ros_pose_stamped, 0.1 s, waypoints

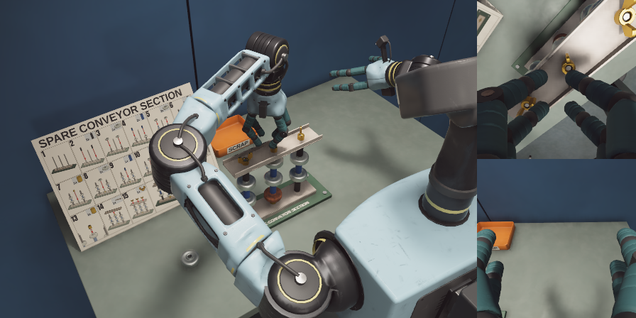R 584 -271 284, 90 8 -44, 9 -100 -1, 112, tips 19 -66 131, 19 66 131, -19 66 131, -19 -66 131. L 492 44 262, 0 0 -100, -65 -76 0, 16, tips 18 16 131, 19 -16 131, -19 -15 131, -19 16 131. Base. Camera -214 439 941, 67 -30 -68, -44 -90 -4
right_pose: {position: {x: 0.5843, y: -0.2712, z: 0.2843}, orientation: {x: -0.847, y: -0.035, z: -0.530, w: 0.027}}
right_gripper: {position: 0.1117}
right_thumb: {thumb_x: 0.0186, thumb_y: -0.0660, thumb_z: 0.1311}
right_index: {index_x: 0.0186, index_y: 0.0659, index_z: 0.1311}
right_middle: {middle_x: -0.0186, middle_y: 0.0659, middle_z: 0.1311}
right_ring: {ring_x: -0.0186, ring_y: -0.0659, ring_z: 0.1311}
left_pose: {position: {x: 0.4920, y: 0.0438, z: 0.2622}, orientation: {x: 0.939, y: -0.344, z: 0.000, w: 0.001}}
left_gripper: {position: 0.0159}
left_thumb: {thumb_x: 0.0182, thumb_y: 0.0159, thumb_z: 0.1308}
left_index: {index_x: 0.0186, index_y: -0.0163, index_z: 0.1314}
left_middle: {middle_x: -0.0186, middle_y: -0.0154, middle_z: 0.1309}
left_ring: {ring_x: -0.0186, ring_y: 0.0164, ring_z: 0.1313}
base: {forward: 0.0000, left: 0.0000, turn_left: 0.000}

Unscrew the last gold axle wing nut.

right_pose: {position: {x: 0.5844, y: -0.2704, z: 0.2850}, orientation: {x: -0.846, y: -0.035, z: -0.531, w: 0.024}}
right_thumb: {thumb_x: 0.0186, thumb_y: -0.0658, thumb_z: 0.1312}
right_index: {index_x: 0.0186, index_y: 0.0657, index_z: 0.1312}
right_middle: {middle_x: -0.0186, middle_y: 0.0657, middle_z: 0.1312}
right_ring: {ring_x: -0.0186, ring_y: -0.0657, ring_z: 0.1312}
left_pose: {position: {x: 0.4893, y: 0.0747, z: 0.2606}, orientation: {x: 0.850, y: -0.527, z: 0.000, w: 0.001}}
left_gripper: {position: 0.0156}
left_thumb: {thumb_x: 0.0182, thumb_y: 0.0158, thumb_z: 0.1308}
left_index: {index_x: 0.0186, index_y: -0.0166, index_z: 0.1313}
left_middle: {middle_x: -0.0186, middle_y: -0.0153, middle_z: 0.1309}
left_ring: {ring_x: -0.0186, ring_y: 0.0158, ring_z: 0.1313}
base: {forward: -0.0001, left: -0.0001, turn_left: 0.000}
